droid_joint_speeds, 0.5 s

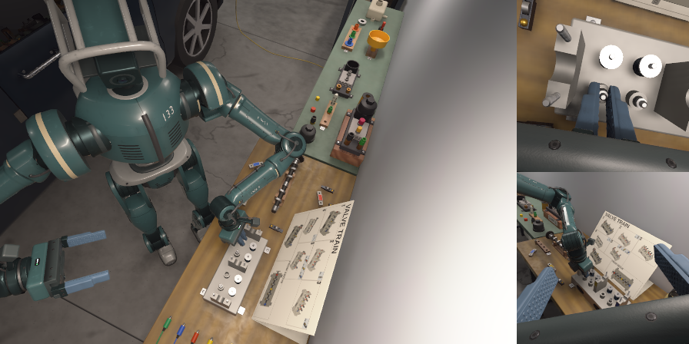R joints 10 72 9 118 -36 61 -77, 380 -218 1251, 20 96 -18, 92 -12 38, 110. L joints 67 33 -94 113 46 -92 -64, 418 133 903, 30 20 -93, 54 -84 -1, 10. Torso joints 478. Base. Camera 687 -89 1903, -40 36 -84, 55 83 9

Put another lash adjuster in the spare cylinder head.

[0.00, 0.00, 0.00, 0.00, 0.00, 0.00, 0.00, 0.00, 0.00, 0.00, 0.00, 0.00, 0.00, 0.00, 0.00, 0.81, 0.000, 0.000, 0.000, 0.000]
